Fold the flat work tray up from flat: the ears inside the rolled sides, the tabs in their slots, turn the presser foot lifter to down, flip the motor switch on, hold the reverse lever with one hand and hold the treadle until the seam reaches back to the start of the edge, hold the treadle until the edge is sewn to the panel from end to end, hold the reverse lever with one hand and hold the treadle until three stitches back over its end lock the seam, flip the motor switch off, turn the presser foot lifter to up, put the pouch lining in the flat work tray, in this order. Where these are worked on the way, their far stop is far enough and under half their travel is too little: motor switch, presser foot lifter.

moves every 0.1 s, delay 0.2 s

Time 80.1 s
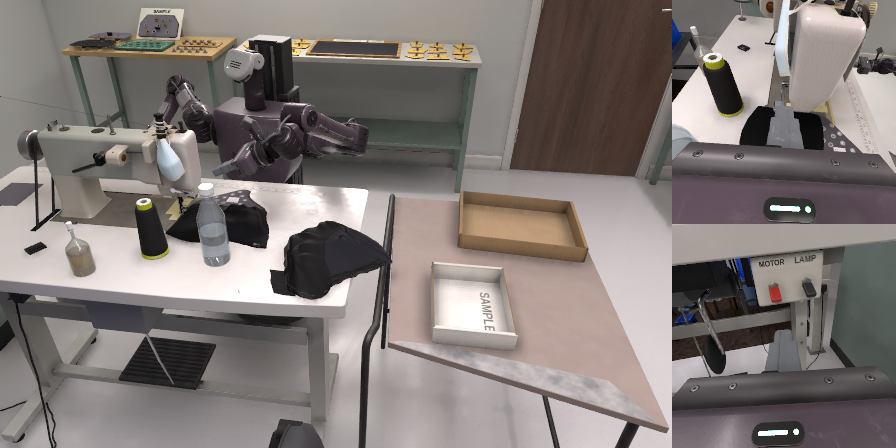C533 R284725652469513406405500531000e341667764 L424653544410543512514500599000e515654601

L459524501
L463522502499499501500
L477524502
L492527501
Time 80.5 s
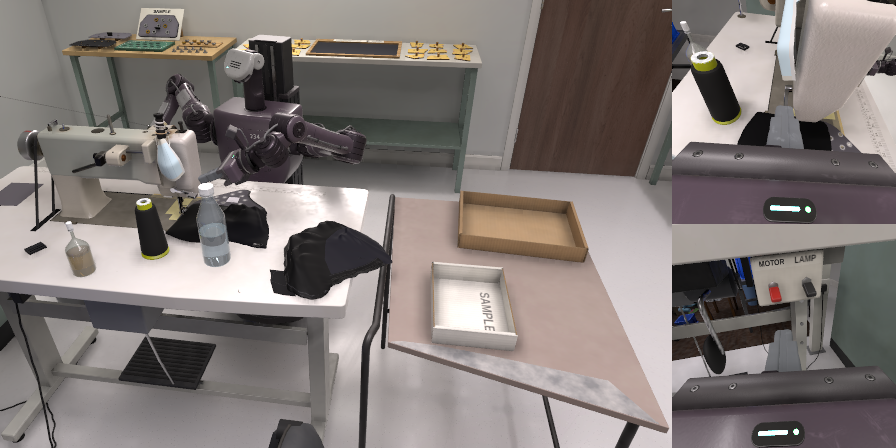C533 R284725652469513406405500531000e341667764 L411660544410543512513499599000e512659598

L495526501
L491525502
L486525503
L484520503501500499500
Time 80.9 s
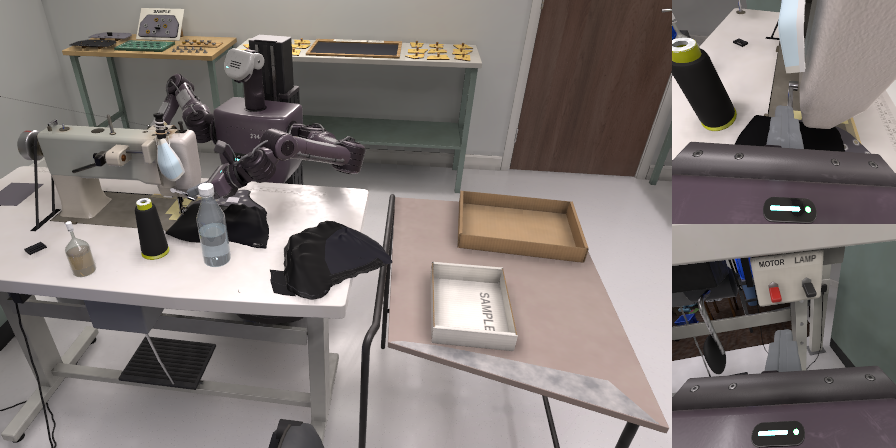C533 R284725652469513406405500531000e341667764 L404670544410542511512501599000e512666596

L485514503
R500499498 L487510503
R498499484 L489507502
R495500470 L489506502
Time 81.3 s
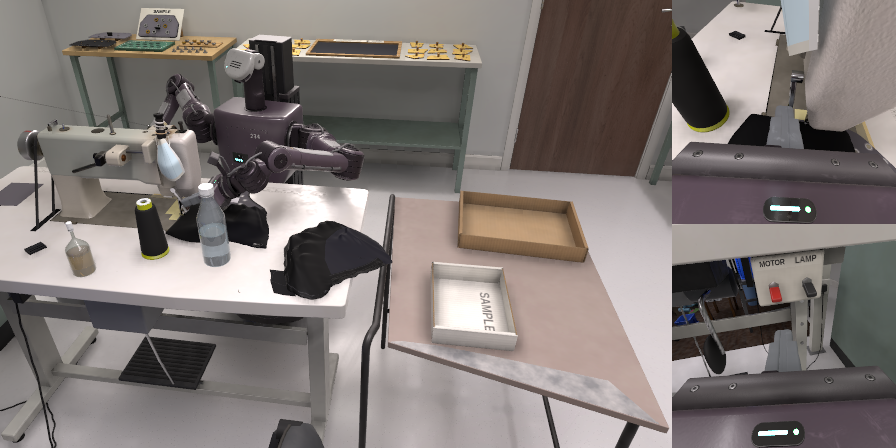C533 R284725652469513406405500531000e341667763 L399677545410542511512500599000e510670594

R493501463 L488505502
R494500465501500499500 L489505502
R497496479 L490504502
R499493494 L493503501
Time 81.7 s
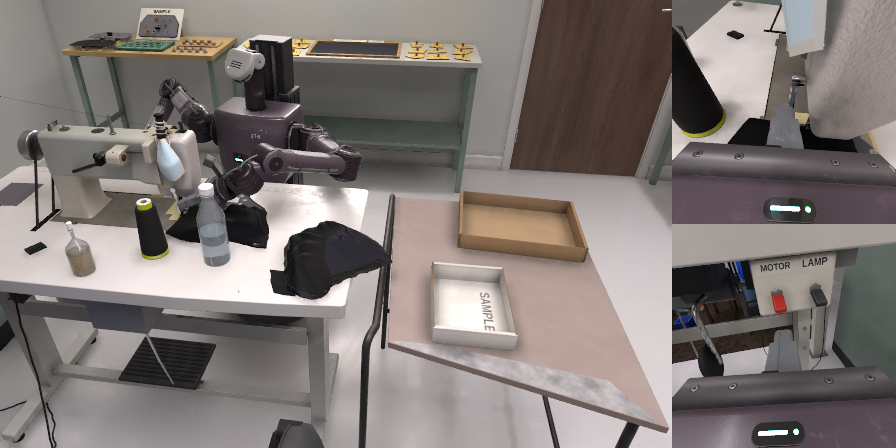C533 R283725641470513406405500531000e333670759 L396678546410542511512500599000e509671593

R500491501 L509500498
R500491501 L525497495
R501490501 L535489498
R501487501499500501500e505501504 L537483505
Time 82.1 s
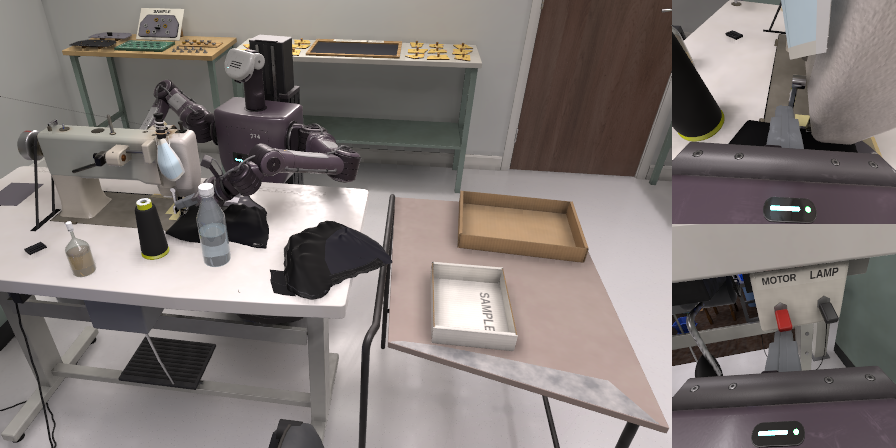C533 R282723635470514406405500531000e330671758 L395679545410542511512500599000e508671593

R501486499 L535482508
R501487498 L531484507
R501490499 L520490504
R501489499
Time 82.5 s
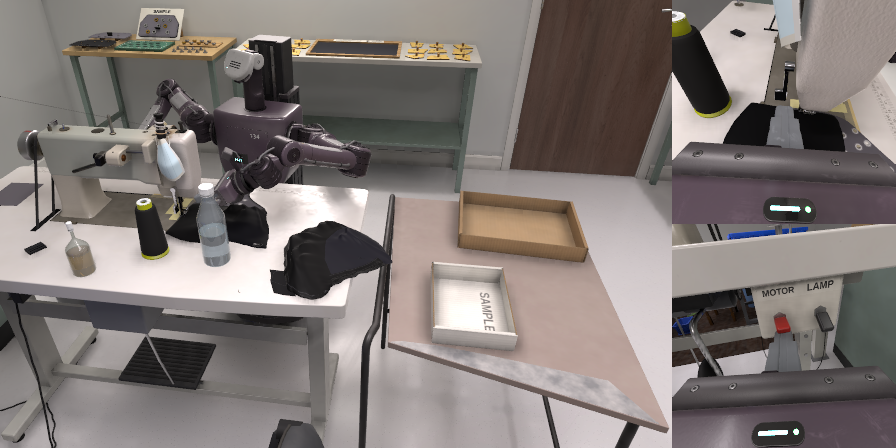C533 R281719636470514406405500531000e333670759 L410673546410542511512500599000e517669598

R501489499
R501486499
hold
hold
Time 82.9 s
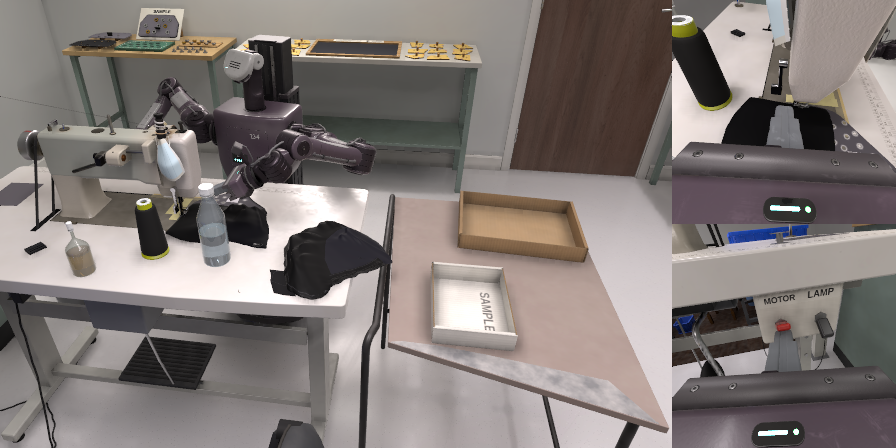C533 R282718636470517406405501531000e334668760 L415671547410542511512500599000e520668600

hold
hold
L503499501
L504499501
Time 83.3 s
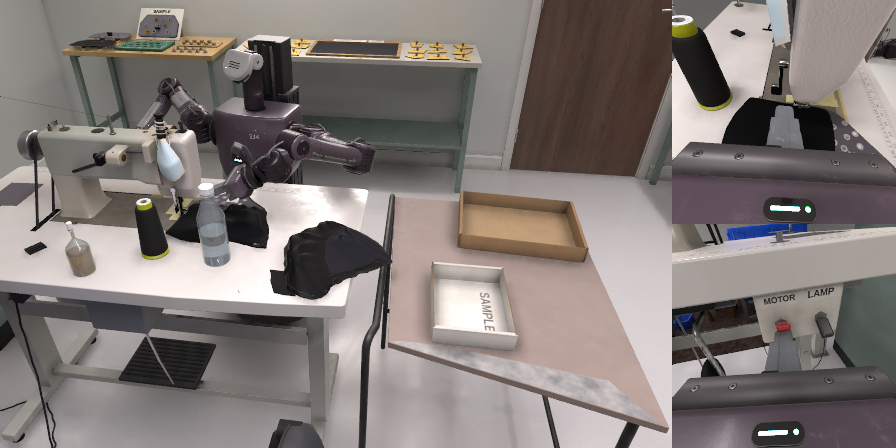C533 R282717636470518406405501531000e334668760 L415671547410542511512500599000e520668600

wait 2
L502499501
hold
R501490502 L504498511
R502498508 L506495530
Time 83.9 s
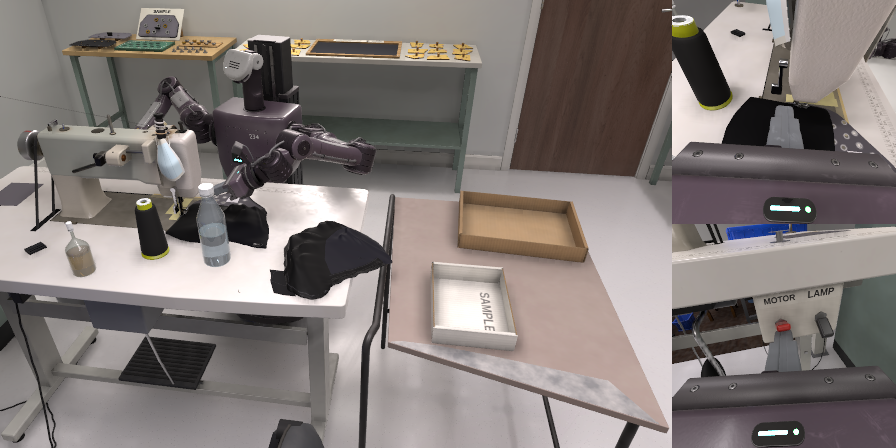C533 R282717636470518406405500531000e335668760 L415671547410542511512500599000e521668600

R506506519 L508492542500498500500
R510514531 L508492545500495500500
R511529527502500499500e509500505 L507494543500492500500
R509544510507499498500e492504497 L506493541500488499500
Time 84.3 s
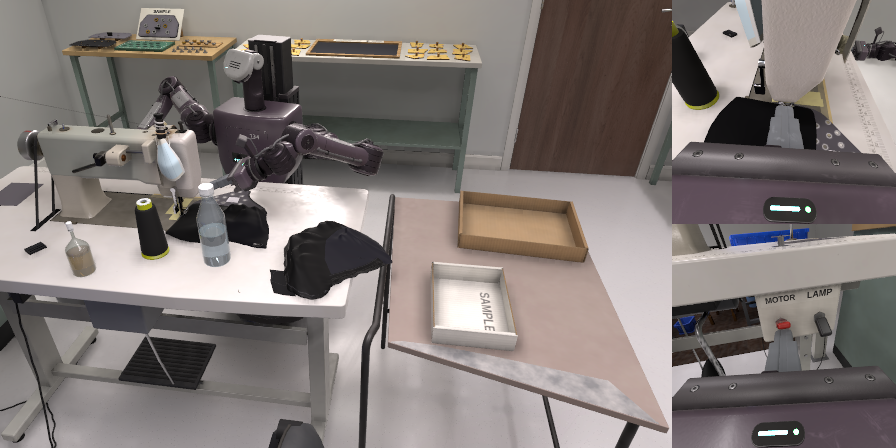C533 R283718639470514406405499530000e336668761 L417669558410542510511500599000e527671604

R508553498511498497500e479508489 L506493541500486499500
R507556495512498496500 L506493541500486499500
R507556496512499496500 L503493541501486499500
R508555496512499497500 L495493540501486499500
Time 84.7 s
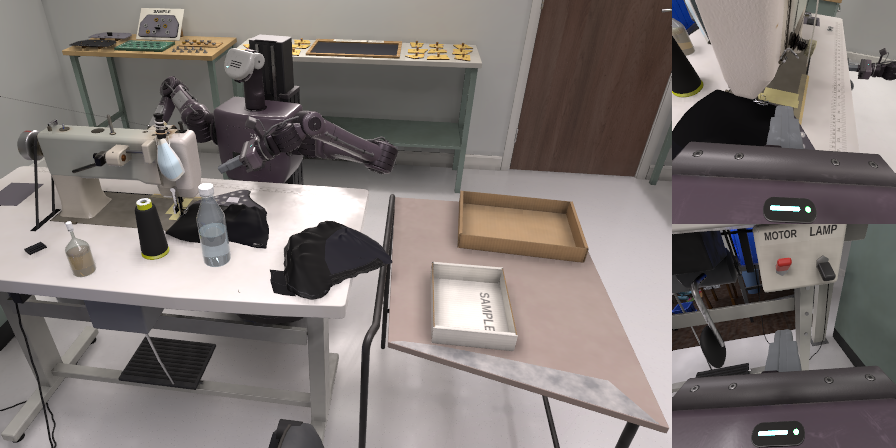C533 R287735645472523407404499529000e334669760 L420666576410543494493500600000e539674614

R510553495512499497500e475514479 L484494535501486499500
R513552493512498496500 L472495526501486498500e471472474
R517550491512498497500e473511471 L464496518501485498500
R523547489512499497500e470507462 L460497511500485499500
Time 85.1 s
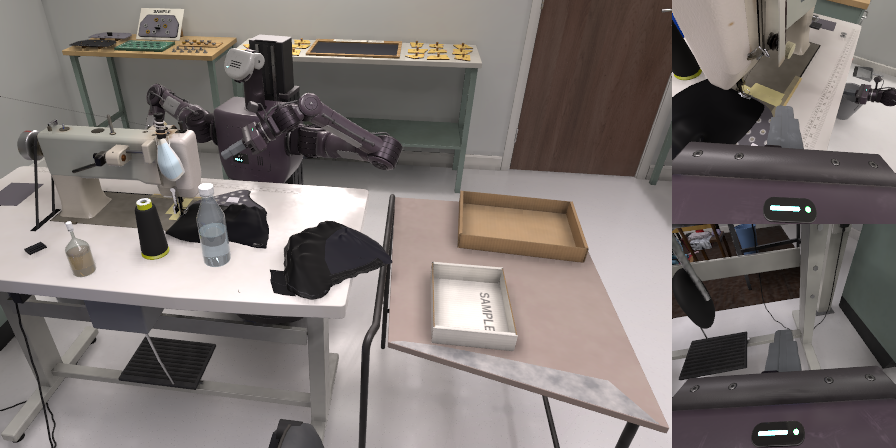C533 R290759643475541412404499527000e322674751 L417663593414545475472500596000e540672616

R531541486512499497500e474510461 L458498508500487499500
R537534483512499497500e480513466 L458498508500490499500e444459486
R541528482512498497500 L458498508500494500500e451462498
R544522481512498497500 L458497509
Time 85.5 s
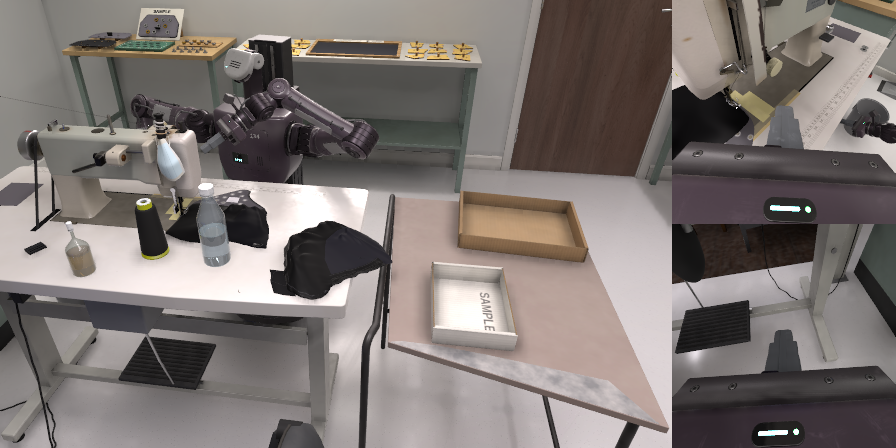C533 R300780637479557420403499525000e310679736 L399662598423547457452500588000e518654603

R544517479509501499540 L458497509
R543515478504504503540 L457498509
R544514478502506506540 L457498509
R543513478501507507540 L457497509
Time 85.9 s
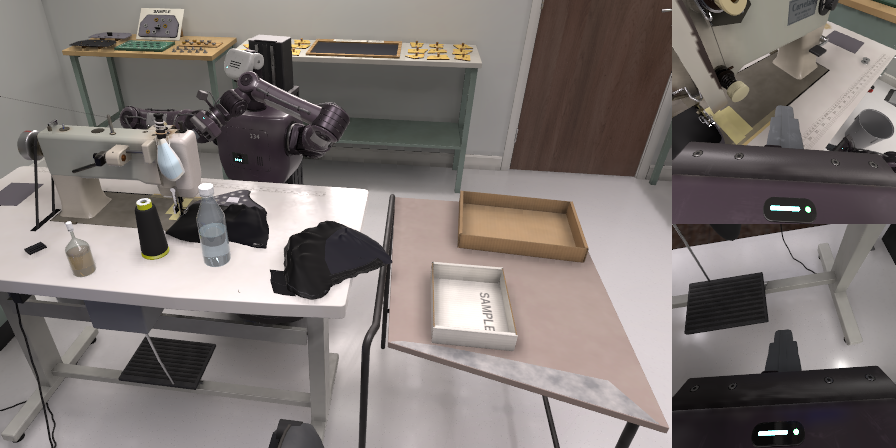C533 R318791629482570431403499523000e304686721 L380661602425547453447500585000e497641602

R542513478500508507540 L457497507
R542514478500508507540 L457498504e461492510
R542514477501507507540 L458500499
R542514475501507507540 L459501492
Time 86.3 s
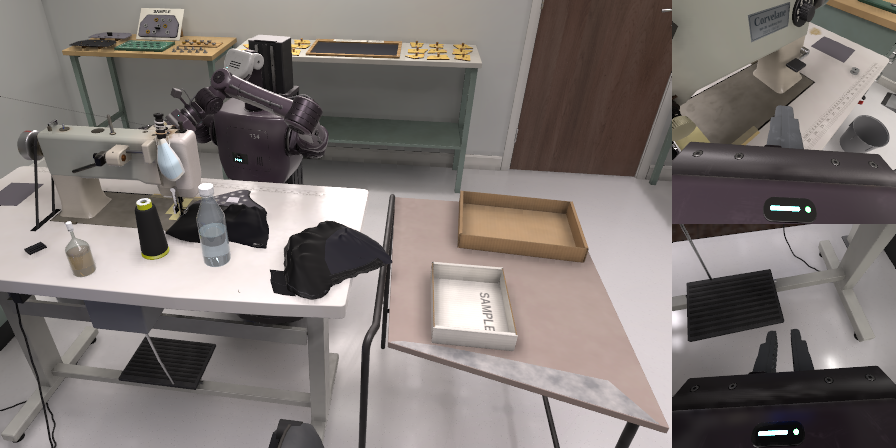C533 R337798619469569434406489533023e303703696 L360661605425547453447500585000e477636604

R540515473501507507540 L461502484
R539515471501507506540 L463503479
R538515470500508506529 L465504475
R536516469500508507500 L466504473
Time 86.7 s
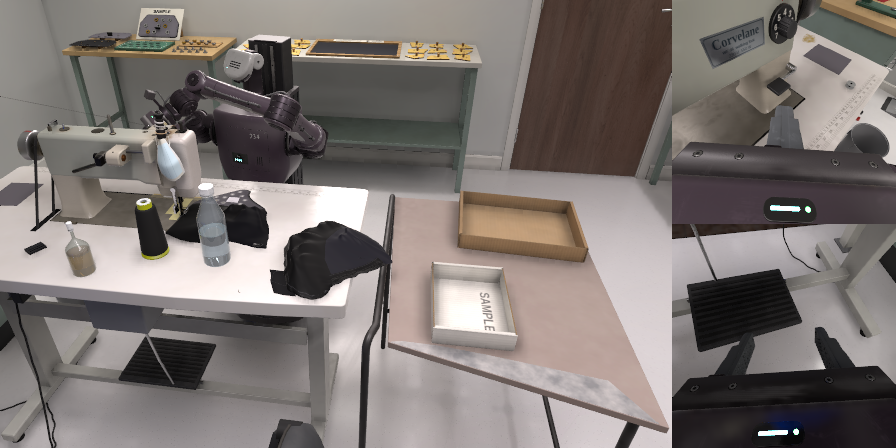C533 R355805608455566439412479543081e317720671 L342662601425547453447500585000e462636608

R535517467501507507500 L475503478
R533517465501506506500 L489500490
R531517465501506506500
R531517465501507507500
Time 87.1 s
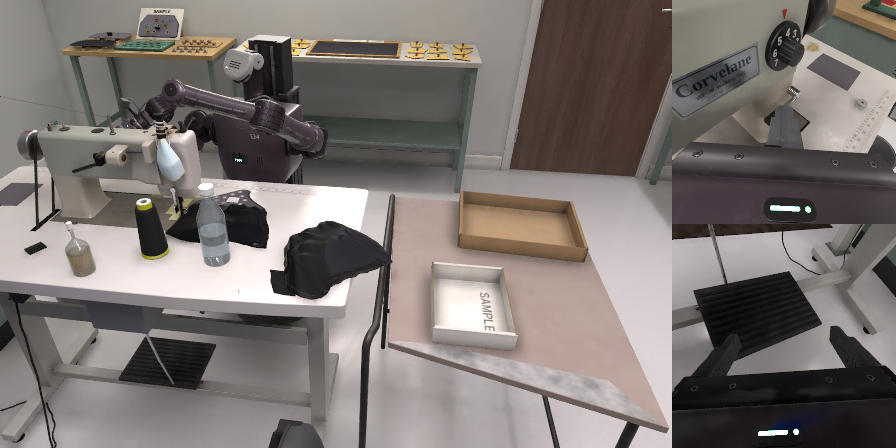C533 R370813594442561446420470553110e338734658 L327664590425548453447500585000e451639609

R524513474500505505500
R511506488500502502500
hold
hold
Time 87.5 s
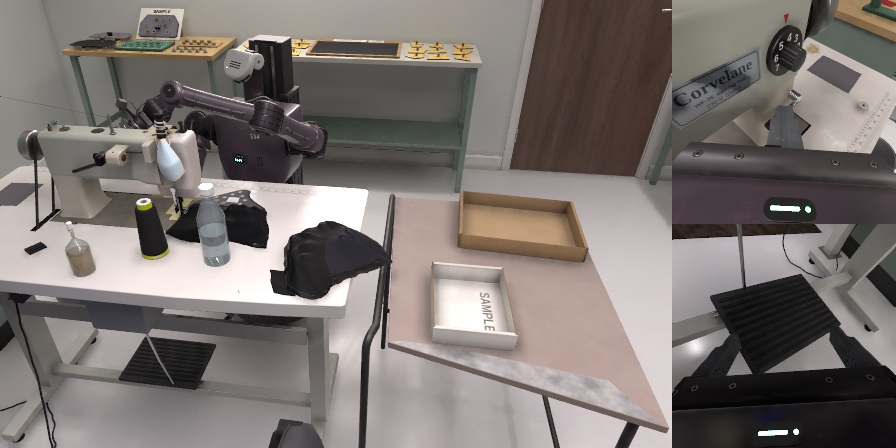C533 R383820580431555453429462560110e365742654 L327664590425547453447500585000e451640609

R500499500 L501500501500499500500
hold
hold
hold
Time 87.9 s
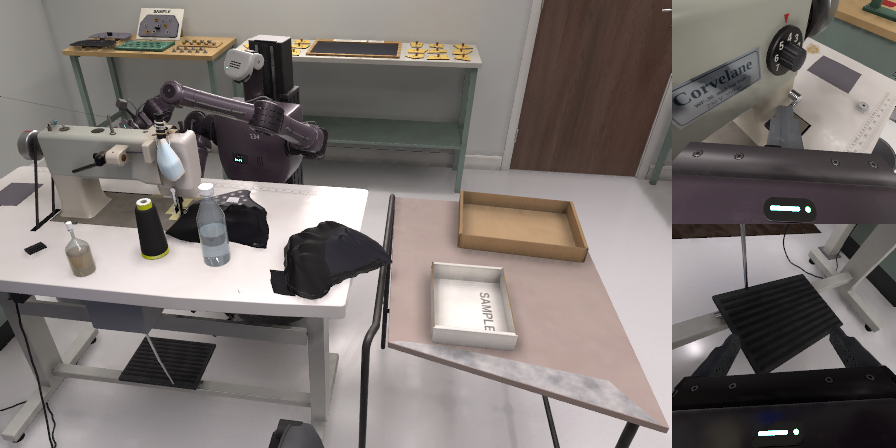C533 R384820579431555453429462560110e367742654 L327664590425547453447500585000e451640609

L500499500
L499498500
hold
hold
hold
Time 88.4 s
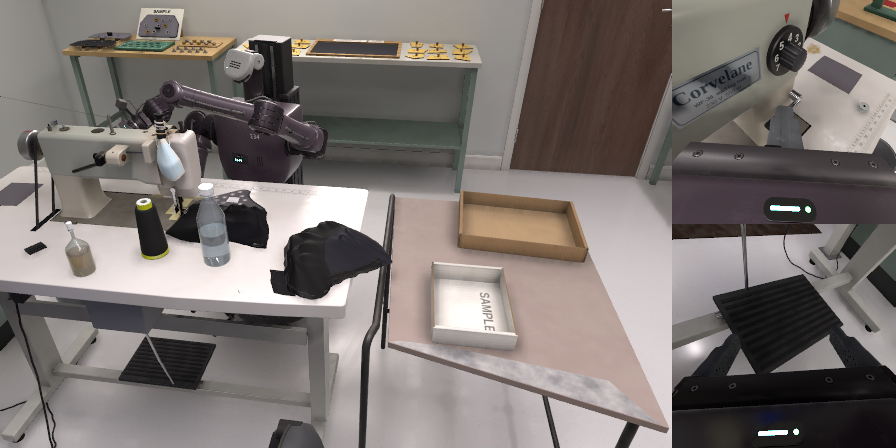C533 R384820579431555453429462560110e366742654 L326664590426547453447500585000e451640610

hold
R500502500e499504500 Le501502501
R500507500e499508500 Le500505503
R500511501e499512500 L501498500e499508504
R500513501e500515500 Le499510505
R500515500e500518500 Le498512506
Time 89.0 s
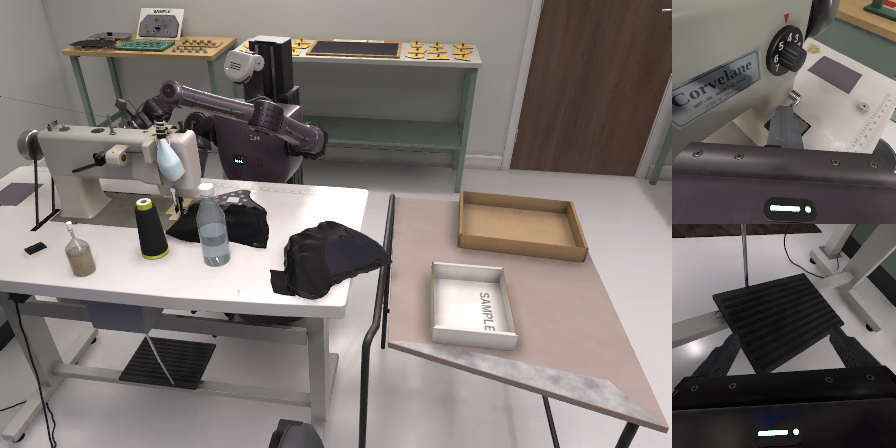C533 R383822579431555453429462560110e366744654 L326664590425547453447500585000e451640610

R500517500e500519500 Le498513506
R500518500e500519500 Le498513507
R500517500e501519500 Le497513507
R501516500e501518501 Le497513507
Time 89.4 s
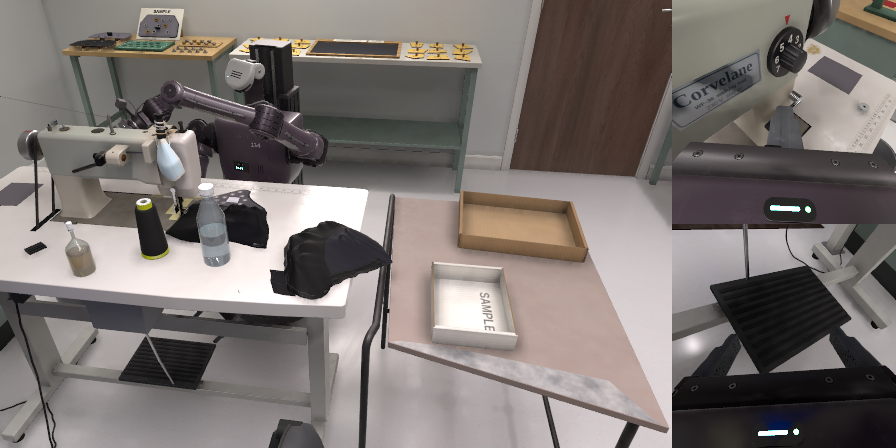C533 R383830579431555453429462560110e366753653 L326663590425547453447500585000e450646614

R501514500e501516501 L500499501e498511506
R500511500e500513501 L500500501e498509504
R500507501e500509501 L501500501e499507502
R500504501e500505500 Le500504500
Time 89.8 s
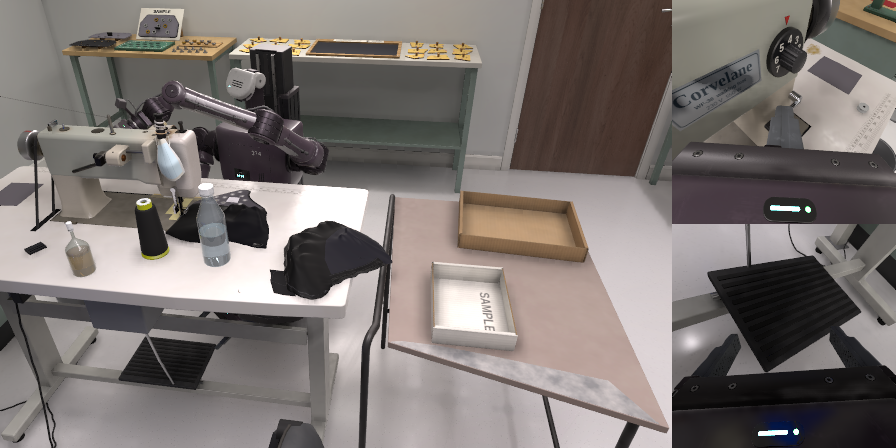C533 R383837579431555453429462560110e366760653 L326663590425547453447500585000e449651617

Re501502500
hold
hold
R499512499 L500509500
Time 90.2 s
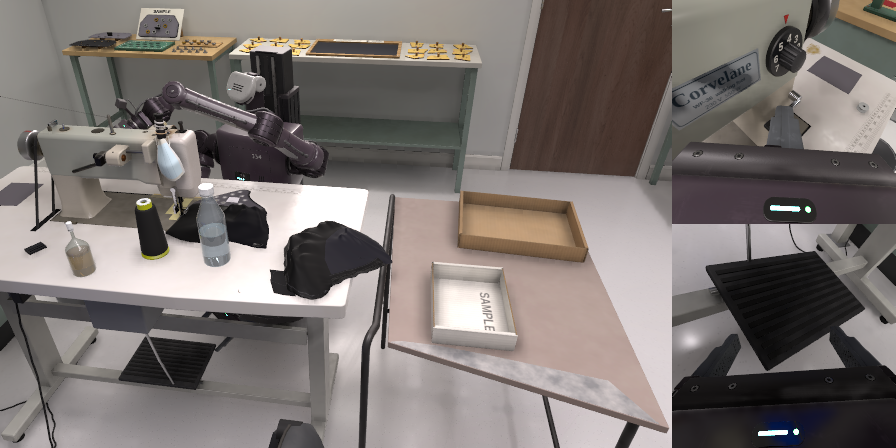C533 R383839579431555453429462560110e366761653 L326664590425547453447500585000e449652618

R496523497 L499519500500501501500
R493522496 L498520500
R491513494 L499515501500500500500
R492508495 L499513502
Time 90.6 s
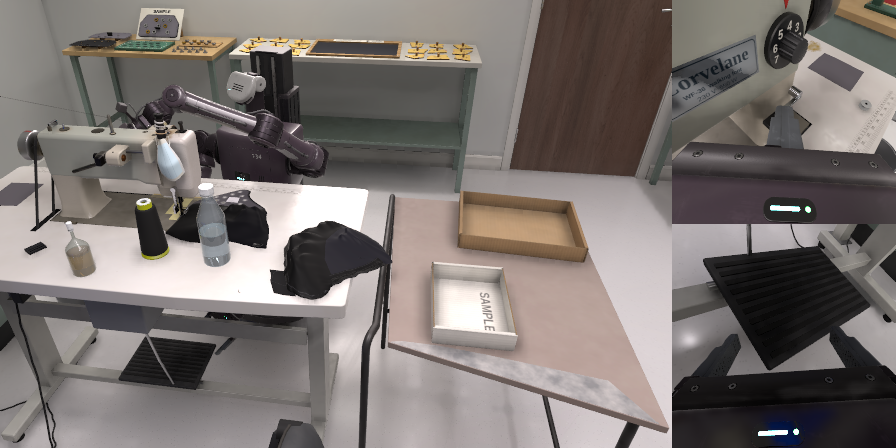C533 R383844578431555453429462560110e370762655 L326668590425547453447500585000e449653615

R493505495 L498512501
R494504496 L499510501
R494504496499500499500 L499509501
R493504497497501497500 L499509501
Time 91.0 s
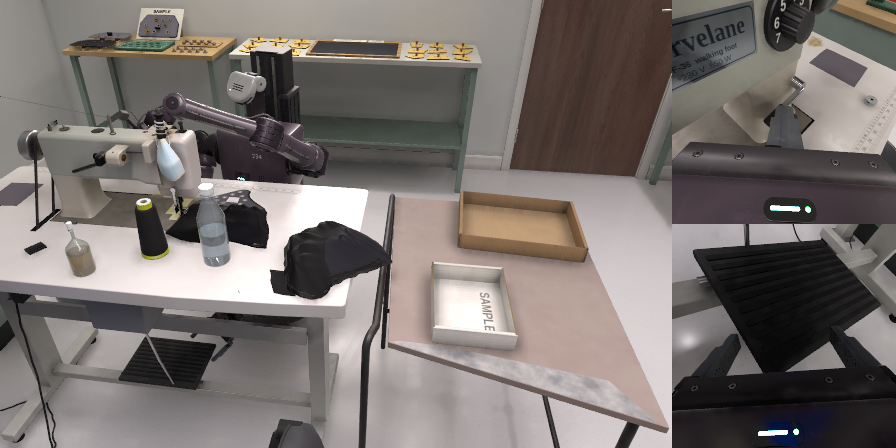C533 R379849575431555453429462560110e374763655 L326672590425546453447500585000e450655613

R494503497495502495500 L499509501
R496503498494503494500 L500509501
R496502499494504494500 L500509501
R497503499494504494500 L501510501
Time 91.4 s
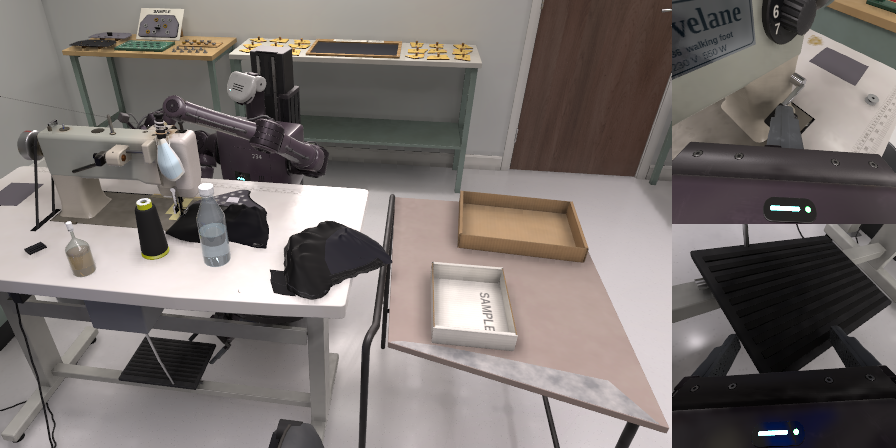C533 R378851574434557451427469562110e373764656 L325674590424546453447499585000e450656612

R497505499492504493500 L501512501
hold
L500512501
hold
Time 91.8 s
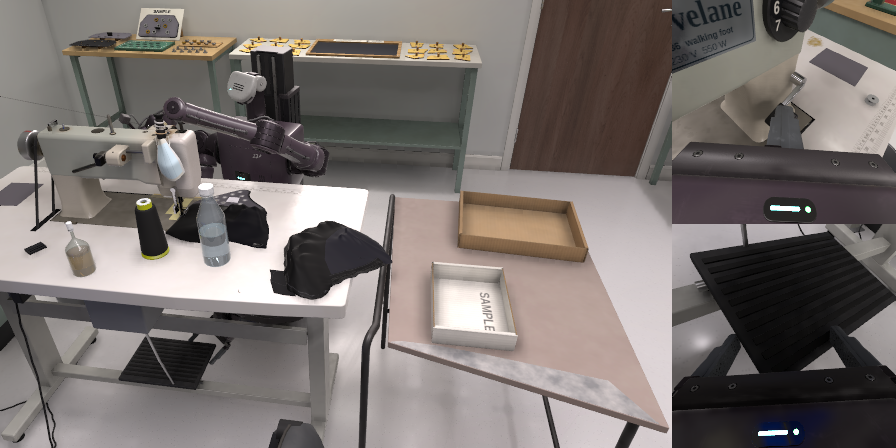C533 R378851574434557451427470562110e373763656 L325674590424544453447499585000e450657612

hold
R497511499490505488500
R498515500487507485500
R498515500485507484500
R499514500485508483500
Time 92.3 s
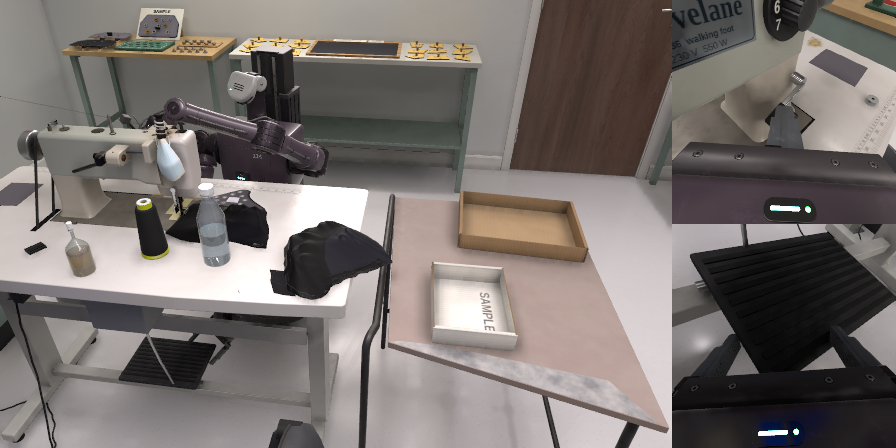C533 R378853574435557450427473563110e374764657 L325674590424544453447499585000e450657612

hold
R499509500
hold
hold
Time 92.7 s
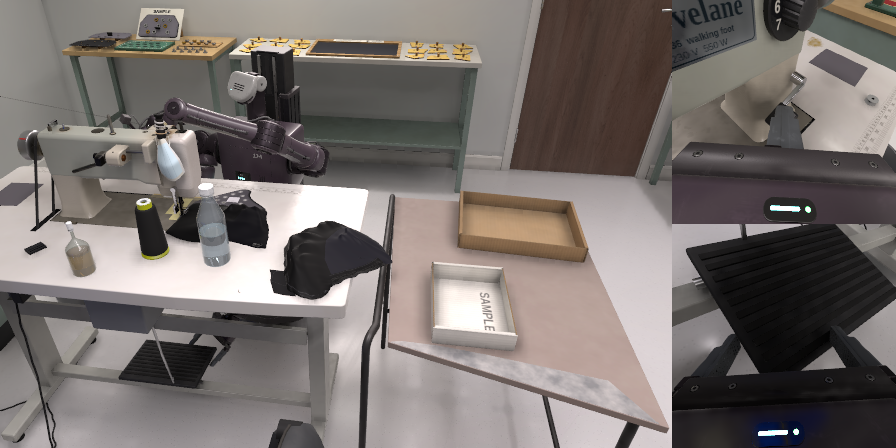C533 R378855574436557448427476564110e376764657 L325674590424544453447499585000e450657612

hold
hold
hold
hold
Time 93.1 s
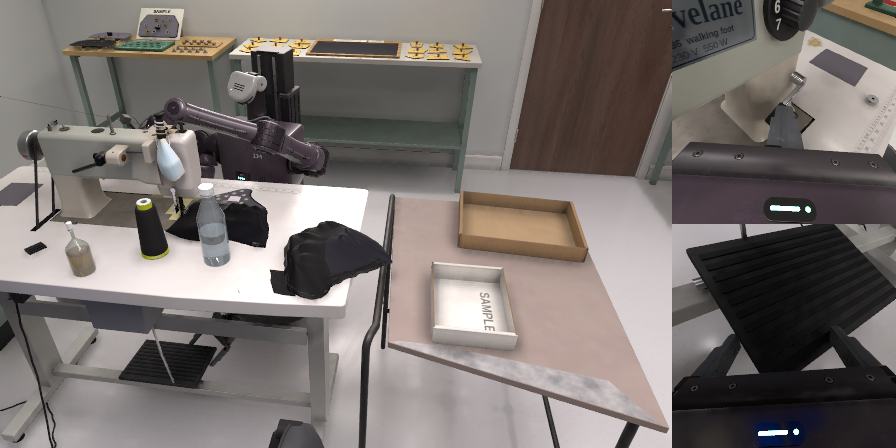C533 R378855574436557448427476564110e376764657 L325674590424544453447499585000e450657612

hold
hold
hold
hold
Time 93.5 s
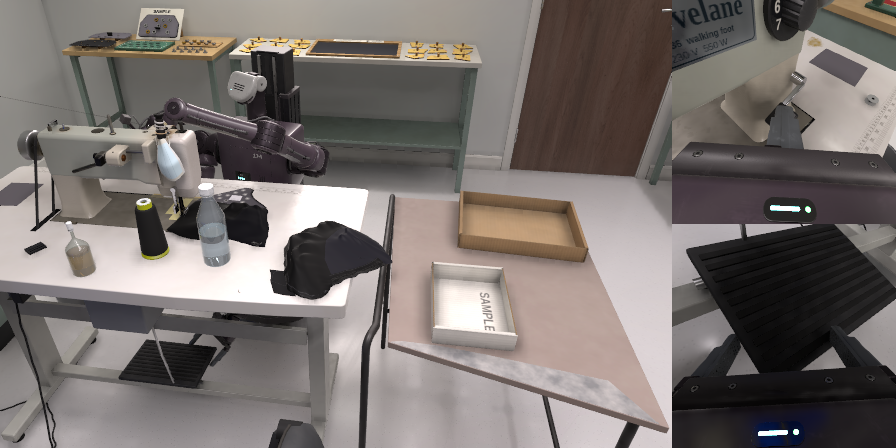C533 R378855574436557448427476564110e376764657 L325674590424544453447499585000e450657612

R498504499491506489500
R497498499495505493500
R497499499496504493500
R497503499495504493500
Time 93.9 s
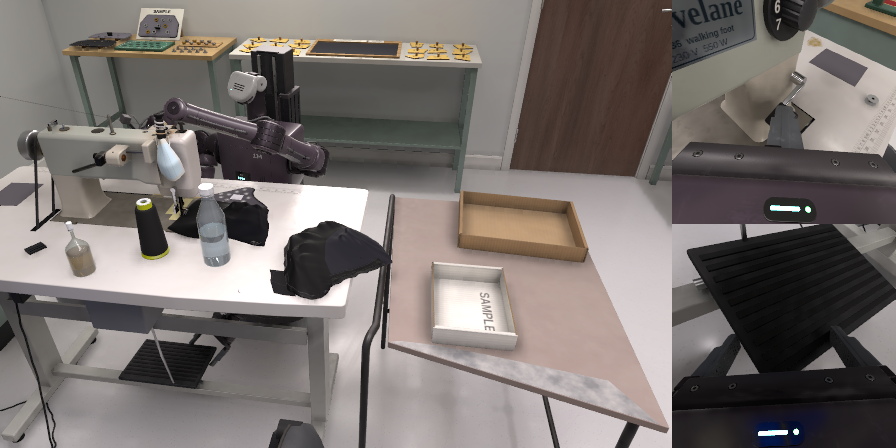C533 R378854574435557449427474564110e375764657 L325674590424544453447499585000e450657612

R497505499
hold
R497505499494504492500
hold
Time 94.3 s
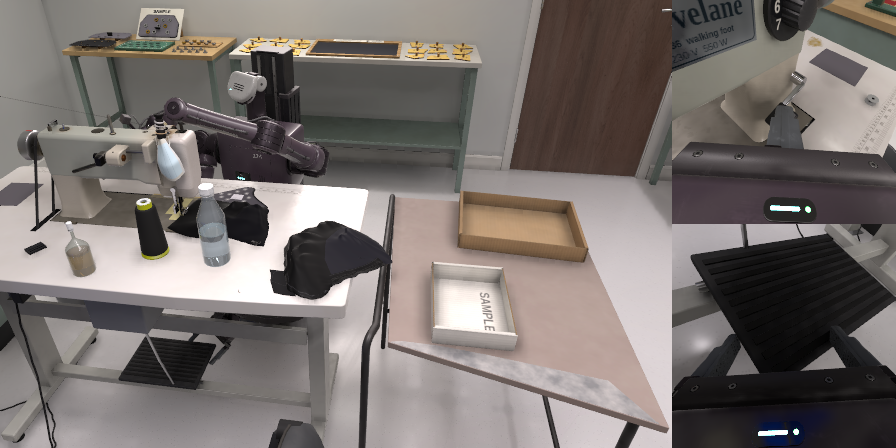C533 R378851574434556450428470562110e374764656 L325674590424544453447499585000e450657612

hold
hold
L500501501
L501491501
